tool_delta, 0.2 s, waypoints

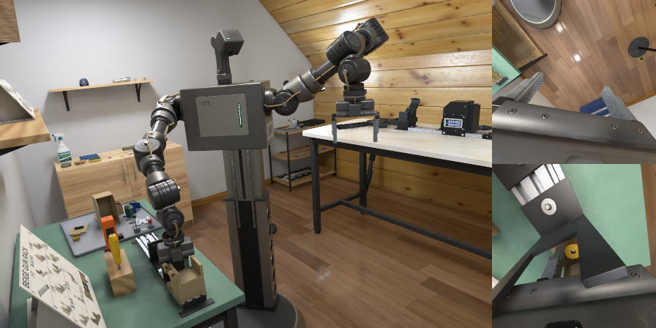R -275 629 977, 0 100 0, 95 0 31, 40. L 324 246 1064, 0 100 0, 97 0 -25, 110. Base. Camera 1527, -2 27 96, 100 9 0

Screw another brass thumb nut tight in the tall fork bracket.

R500499471500500500500 L500500500 B500500500
